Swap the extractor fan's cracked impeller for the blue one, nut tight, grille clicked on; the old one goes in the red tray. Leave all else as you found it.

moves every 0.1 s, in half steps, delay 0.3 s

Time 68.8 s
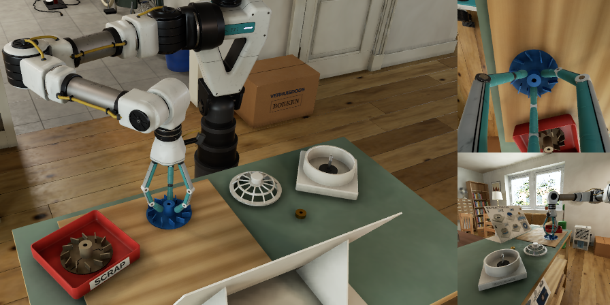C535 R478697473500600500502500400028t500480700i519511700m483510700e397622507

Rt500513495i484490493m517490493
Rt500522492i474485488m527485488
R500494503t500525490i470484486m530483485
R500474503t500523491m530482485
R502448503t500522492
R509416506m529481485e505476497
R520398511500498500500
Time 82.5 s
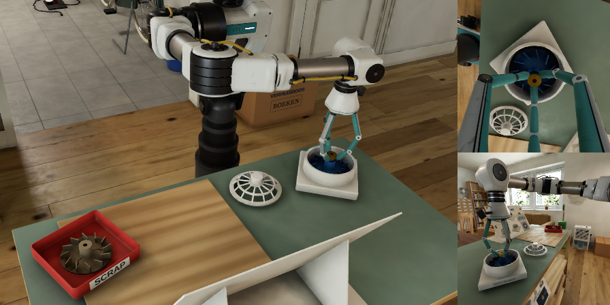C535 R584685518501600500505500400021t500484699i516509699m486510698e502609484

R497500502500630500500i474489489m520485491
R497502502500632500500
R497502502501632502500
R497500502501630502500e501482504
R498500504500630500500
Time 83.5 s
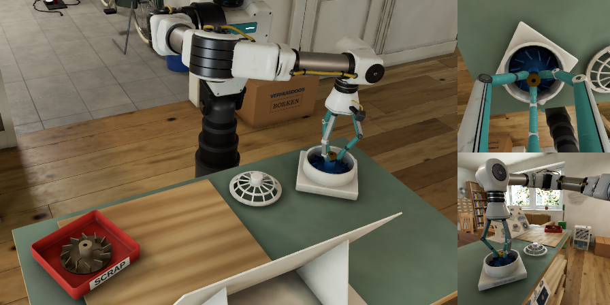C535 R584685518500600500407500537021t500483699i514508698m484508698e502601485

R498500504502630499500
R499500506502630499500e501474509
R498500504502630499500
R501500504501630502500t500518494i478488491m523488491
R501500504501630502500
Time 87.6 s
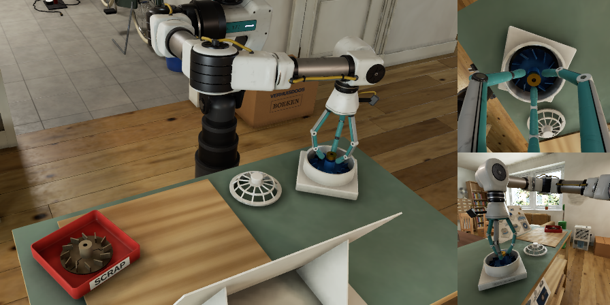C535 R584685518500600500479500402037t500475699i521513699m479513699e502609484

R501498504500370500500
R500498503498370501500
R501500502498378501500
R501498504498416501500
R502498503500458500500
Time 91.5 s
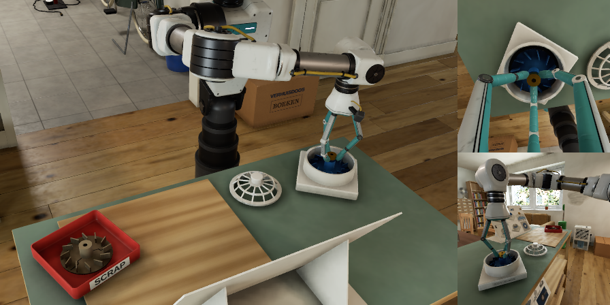C535 R584686518500600499409500542022t500483700i515509699m485509699e502600486

R501498504500632500500t500517494i480490492m518487492
R501498504500632500500t500518494i479490492m519486492
R502498503500632500500
R501498502500632500500i478489491m521486491
R502498503500632500500t500520493i477487490m524485490
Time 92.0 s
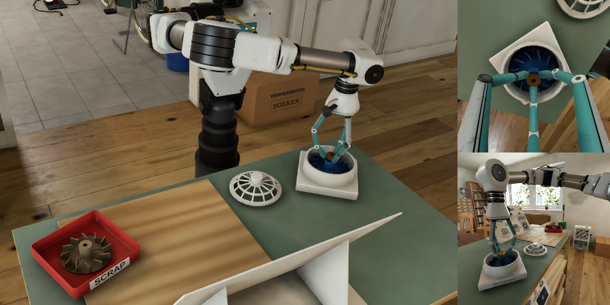C535 R584686518500600500488500599022t500483699i515508699m485508699e502595488

R500498503499624498500
R501498502499586498500
R501498502500544500500
hold
hold
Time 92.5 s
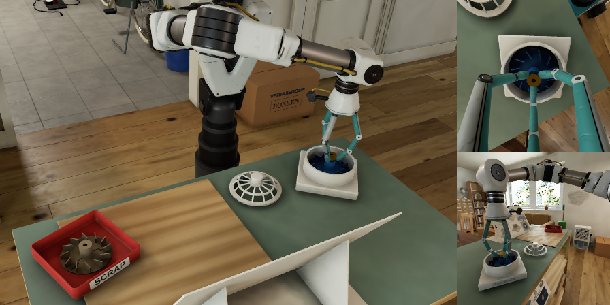C535 R584686518500600499576500565021t500483699i514509699m485509699e503589490

Rt500514495i483491493m516488493
Rt500510497i487493495m512491495
Rt500504499i496498499m504497499
Rt500499500i501500500m500501500
R501498504500498500500t500499500m499500500
R501498504500496500500t500499500i501501500m499500500
R500498503500488500500t500498500i501501500m498501500
R501498502500474500500t500495500i504503500m495503500
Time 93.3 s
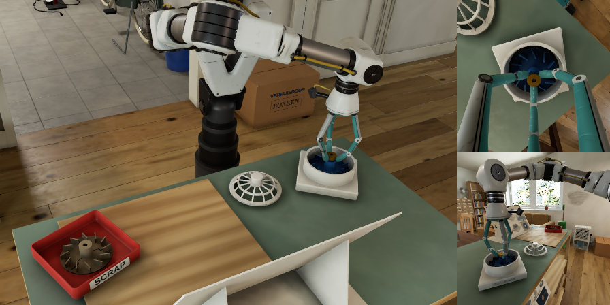C535 R584686518500600500583500556025t500481699i516509699m484510700e503589490

R501498502500438500500t500494500i505503500
R502498503500404500500t500496500
R501498504500380500500
R500498503498374501500
R500498503498372501500e499524491
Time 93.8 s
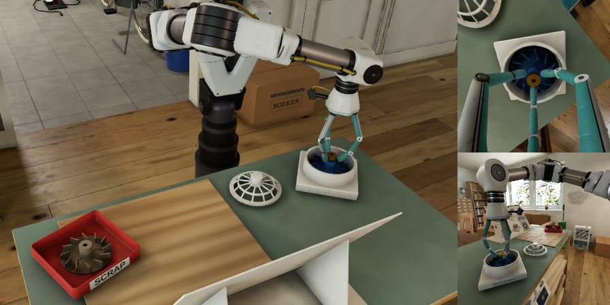C535 R584686518500600500566500575037t500475700i521512700m478513700e503591489

R501498502498370501500
R501500502500370500500
R501500502500370500500
R501498502500372500500
R501498504498370501500
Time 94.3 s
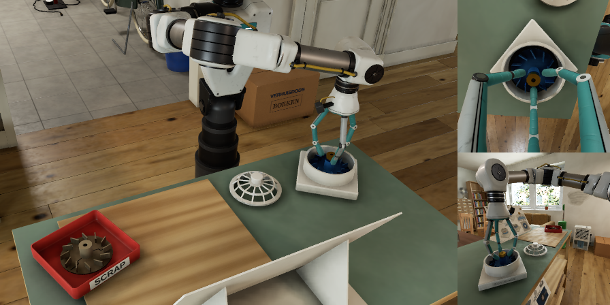C535 R584686518500600500475500597038t500475700i522513700m478513700e502597487

R501498504498370501500
R501498504498370501500e499516496
R501498502500370500500
R501498502500370500500
R501498502500372500500
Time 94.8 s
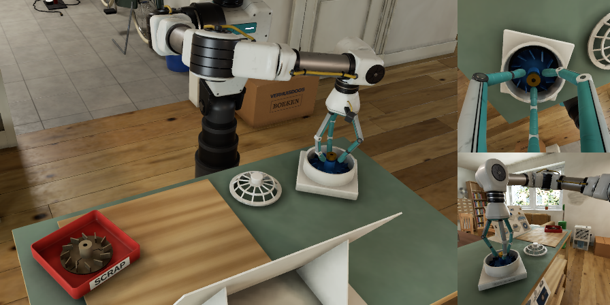C535 R584686518500600500405500532038t500475700i522513700m478513700e502603485

R501500502500372500500
R501498502498370501500
R501498504498370501500
R501498504500370500500e498514497
R501498504500370500500
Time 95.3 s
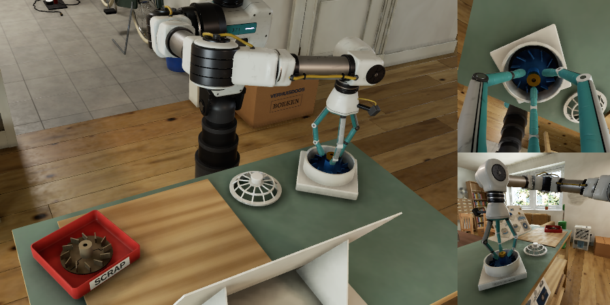C535 R584686518500600500422500438038t500475700i522513700m478513700e502607484

R501498502500370500500
R501500502498370501500
R501500502498372501500
R501498502498372501500
R501498504500370500500
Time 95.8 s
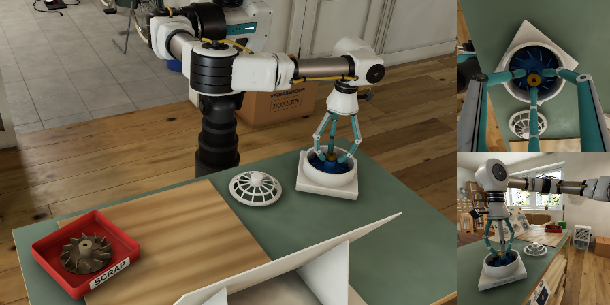C535 R584686518500600500510500401038t500475700i522513700m478513700e502610484

R501498504500378500500
R500498503500414500500
R501498502
R501498502498486501500
Rt500503500i498498500m503498500
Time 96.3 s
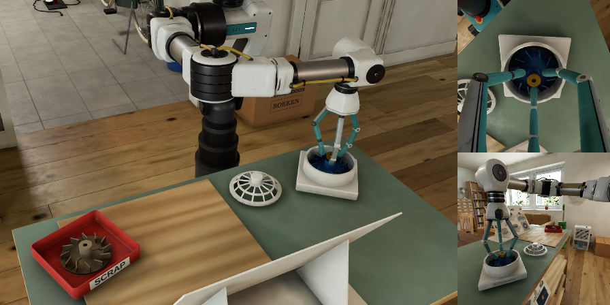C535 R584686518501600500588499452038t500475700i522513700m478513700e502613483

Rt500505500i496497500m505497500
Rt500505500i496497500m505497500
Rt500505500i496498500m505497500
Rt500505500i496498500m505497500
Rt500505500i496498500m501499500
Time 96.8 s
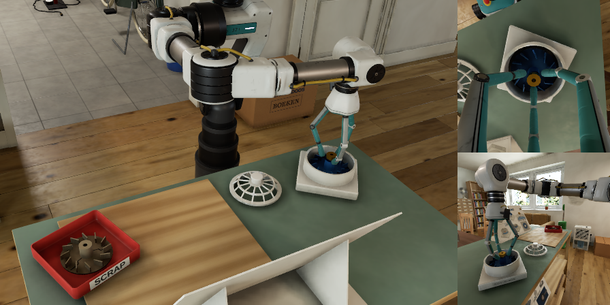C535 R584686518500600500593500462030t500479700i519511700m482511700e502613483

Rt500502499i498499499m503498499
Rt500509497i490494496m512493495
Rt500514495i483490493m520489492
Rt500514495
R501498504500508500500m518490493
R502498503500546500500e501492502
R502498503500588500500
R502498503500618500500
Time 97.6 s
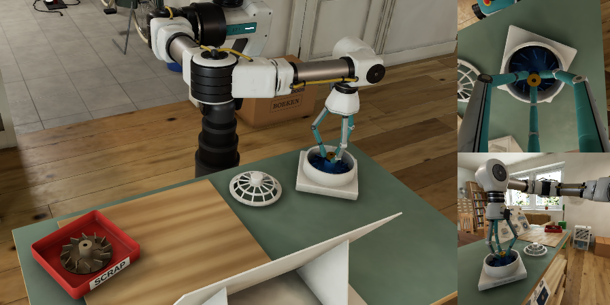C535 R584686518500600500592500461022t500483699i515509699m485509699e502613483

R502498503502630499500
R501498502502632499500
R501498502500632500500t500514495i481491493m518487492e496486501
R501498502500632500500t500516495i479490492m520485491
R502498503499632498500t500518494i476488490m522484490
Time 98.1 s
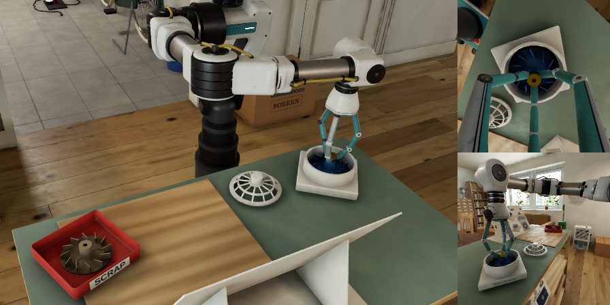C535 R584686518500600500534500406022t500483699i516508699m486510699e502611484

R501498502499632498500t500513496i482492494m516488494
R501498502500632500500t500514496i481491493m518488493
R501498502500634500500t500513496i483492494m517488493e497480502
R500498503500634500500
R500498503499632498500
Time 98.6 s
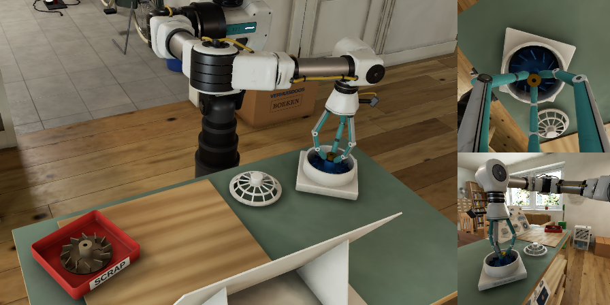C535 R584686518500600500438500422022t500483699i515509699m485509699e502608484

R500498503500632500500t500514495i482491493m518488492
R500498503500632500500t500513496i482492494m517489494
R500498503500632500500i483492494
R500498503500632500500e499478506
R500498503500632500500
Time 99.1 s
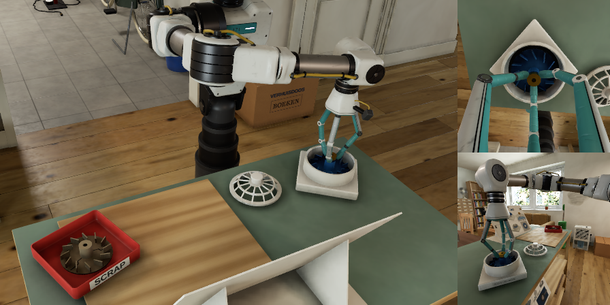C535 R584686518500600500401500512022t500483699i515509699m485509699e502603485

R500498503499632498500t500515495i481492493m518488492
R500498503499634498500t500516494i479490492m520486491
R500498503500632500500t500515495i482492493m518488492
R500498503502632499500t500516495i479490492m521487491
R500498503502632499500t500517495i478489492m522486491e501472509
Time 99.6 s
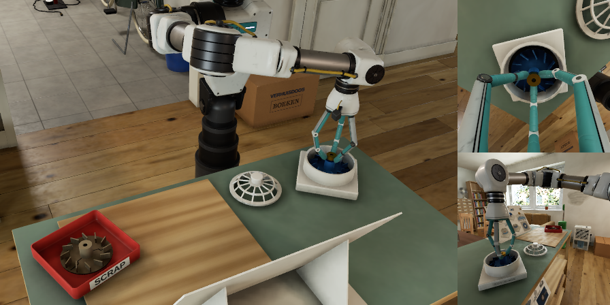C535 R584686518500600500458500591022t500483699i515509699m485508699e502598487

R500498503500632500500t500519493i476488490m524485489
R501498504500632500500
R501498504500626500500m525485489
R501498504500588500500t500518494
R501498504500544500500
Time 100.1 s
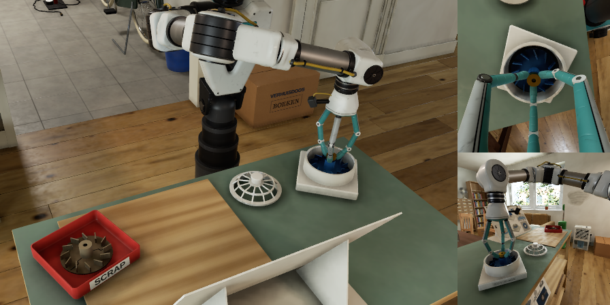C535 R584686518500600500555500583021t500483699i515509699m485508699e503592489

hold
hold
R502498503500500500500
Rt500514495i483490493m519488492
Rt500505499i494497498m506496498
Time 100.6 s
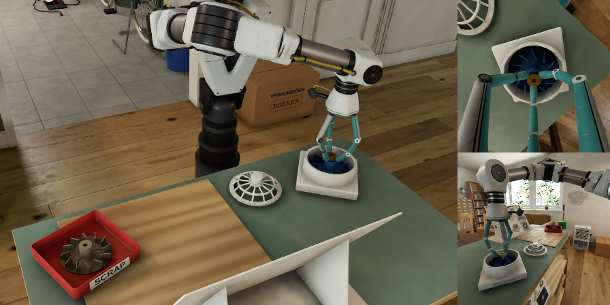C535 R584686518500600500583500556022t500483699i515509699m485508699e503589490

R501498504500498500500t500499500i500501500m499500500
R500498503500496500500t500499500i501501500m499501500
R500498503500494500500t500499500i501501500m499501500
R501498502500488500500t500498500i502501500m499501500
R501498502500474500500t500495500i504503500m495503500
R501498502498440501500t500495500i504502500
R501498502498404501500i503502500
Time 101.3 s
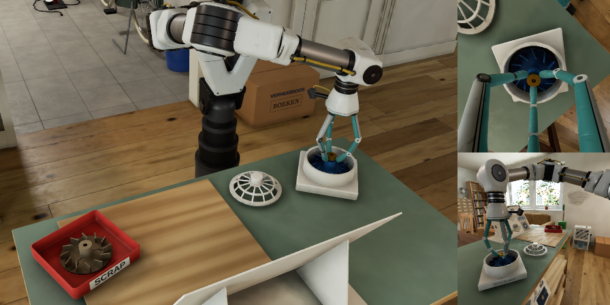C535 R584686518500600500581500559027t500480699i517510699m482510700e503590490

R501498502498382501500i502501500
R502498503500374500500t500499500
R500498503500370500500
R501498504498370501500
R500500503498370501500
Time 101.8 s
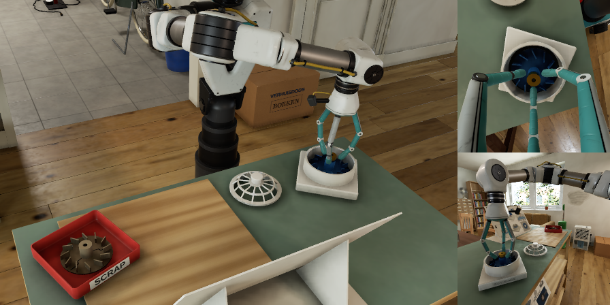C535 R584686518500600500525500597038t500475699i522513699m478513700e502595488

R502500503498370501500e500524493
R501498502498370501500
R501498502500370500500
R500498503500370500500
R501498502500370500500
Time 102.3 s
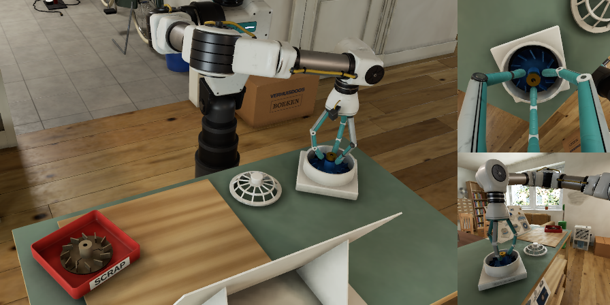C535 R584686518500600500432500573038t500475699i522513699m478513700e502600486

R501498502498370501500
R501498504498370501500e499518496
R501500504498370501500
R500498503500370500500
R501498502500370500500
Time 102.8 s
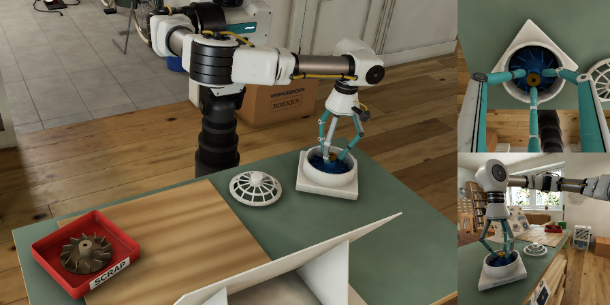C535 R584686518500600500402500482038t500475699i522513699m478513700e502605485

R501498502500370500500
R501498502498370501500e498512497
R501498504498370501500
R502500503498370501500
R502500503500370500500
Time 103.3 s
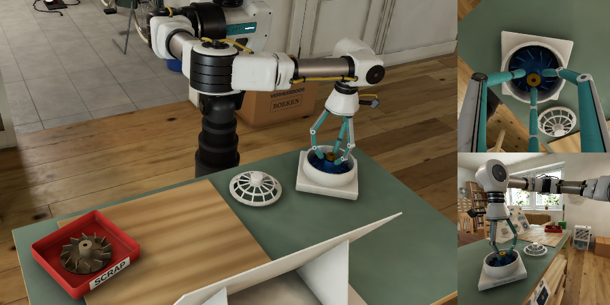C535 R584686518500600500462500407038t500475699i522513699m478513700e502609484

R501498502500370500500
R500498503500370500500
R500498503498370501500
R502498503498378501500e503506500
R501498502498416501500
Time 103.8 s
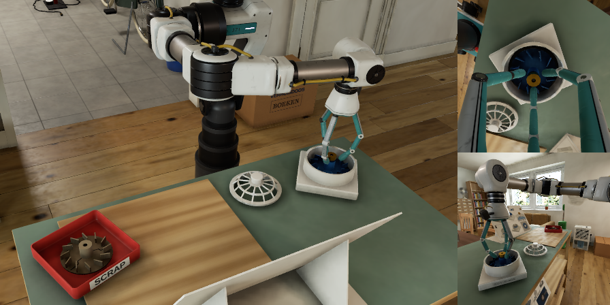C535 R584686518501600500558500418038t500475699i522513699m478513700e502612483

R501498502498458501500
hold
Rt500502500i499499500m503498499
R502498503500500500500t500504500i497498500m505497499
Rm505498500
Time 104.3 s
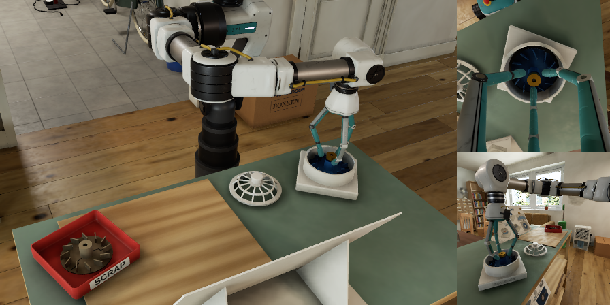C535 R584686518500600500593500463038t500475699i522513699m478513700e502613483

Rt500504500i497498500m504498500
R500498503t500504500i497498500m504498500
Rt500504500i497498500m504498500
Rt500500501i497498500m499500500
Rt500499500i501500500m499500500
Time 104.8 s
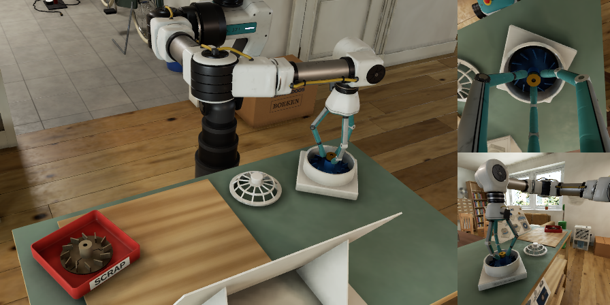C535 R584686518500600500593500463027t500480699i518510699m483510699e502613483

Rt500507498i492495498m510494497
Rt500513495i485491494m518490493
R501498502500506500500t500511496i486492495m516491494
R502498503500544500500t500512496i484490494m517490493
R502498503500588500500
R501498504500620500500i484492494
R501498504500630500500i483493494
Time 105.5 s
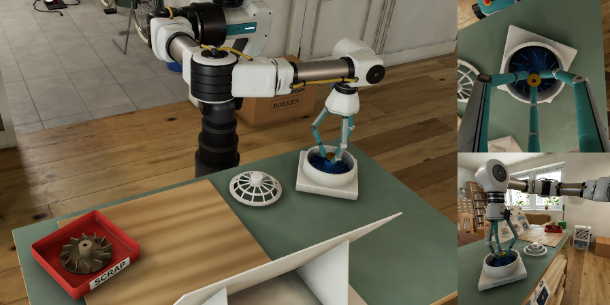C535 R584686518500600500590500456022t500483698i516508699m485509699e502613483

R501498504502632499500
R501498502502632499500t500514496i480491493m518487493e496486501
R501498502500632500500t500511497i483492494m515488494
R501498502500634500500t500512496i482491493m517488493
R502498503500634500500i483493494m515489494
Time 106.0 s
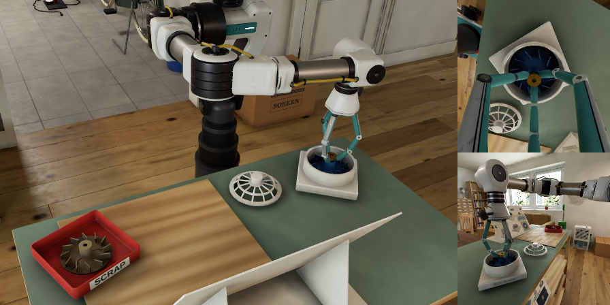C535 R584686518500600500515500401022t500483698i516509699m486510699e502611484

R500498503499634498500
R500498503499632498500t500514496i481491493m518487493
R500498503500632500500t500512497i483493494m515489494e500484503
R501498502500632500500
R501498502500632500500t500512496
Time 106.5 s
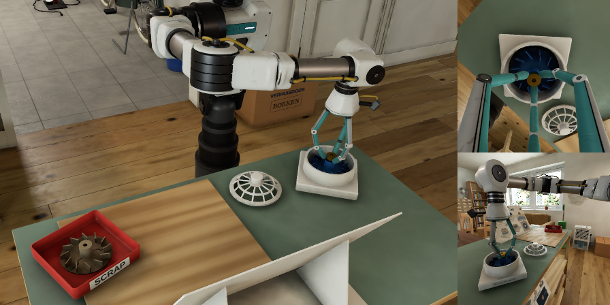C535 R584686518500600500424500436022t500483698i516509699m486509699e502607484

R501498502500634500500
R500498503500634500500e498480504
R500498503500634500500
R500498503500632500500
R500498503499632498500
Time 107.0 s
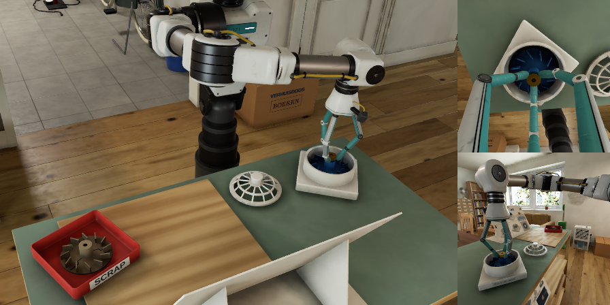C535 R584686518500600500405500532022t500483699i515509699m485509699e502603485

R500498503499632498500
R500498503500632500500e501472509
R501498502500632500500t500514496i482491493m518488493
R500498503500634500500t500512496i484493494m516490494
R500498503500634500500t500513496i483492494m517489493
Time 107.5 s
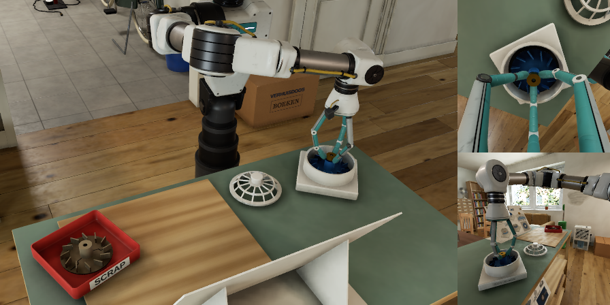C535 R584686518500600500477500597022t500482699i515509699m485508699e502598487

R500498503502634499500
R501498502502624499500t500515495i481490492m520487491
R501498504500586500500t500517494i478489491m522486490
R501498504500544500500i477488491m524485490
Rt500511497i484492494m516489494
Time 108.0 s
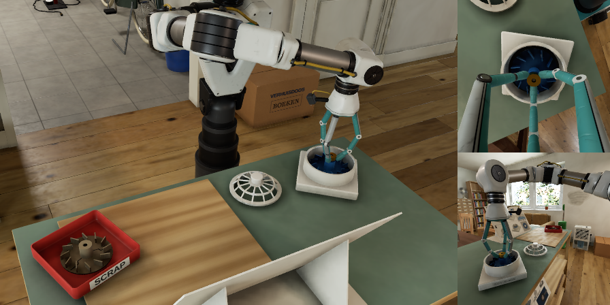C535 R584686518500600500570500571022t500483698i515509699m485509699e503592489

hold
hold
Rt500509497i488494496m513492495
R501498502500498500500t500503499i496498499m504497499
Rt500499500i501500500m500501500
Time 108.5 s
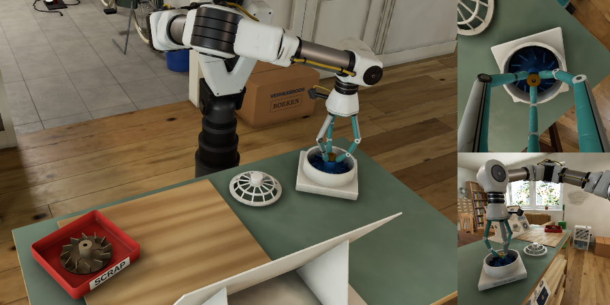C535 R584686518500600500583500556022t500483699i515509699m484508699e503590489

R501498502500496500500t500499500i501501500m499501500
R500498503498488501500t500499500i501501500m499501500
R500498503498474501500t500498500i502501500m498501500
R501498504498438501500t500495500i504502500m495503500
R502500503500404500500i504502500
R503500500500382500500
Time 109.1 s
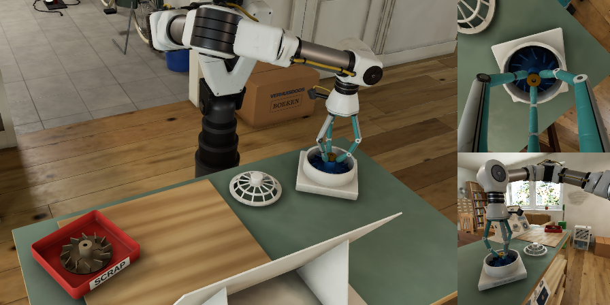C535 R584686518500600500580500560027t500481699i517510699m482510700e503591489

R501498502500374500500t500499501
R501498502498370501500
R500498503498370501500e500522493
R501498502498370501500t500499500
R500498503500370500500
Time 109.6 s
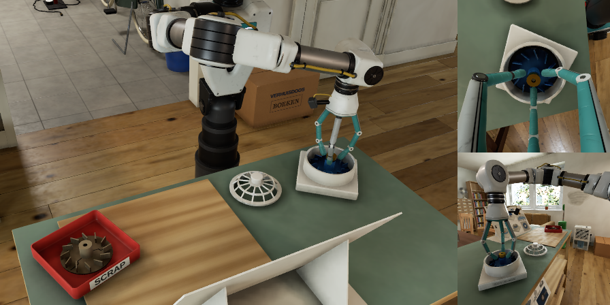C535 R584686518500600500515500599037t500475699i521512699m478513700e502597487

R500498503500370500500
R502498503500370500500
R502498503498370501500i501500501
R502498503498370501500
R500500503498370501500e497516495
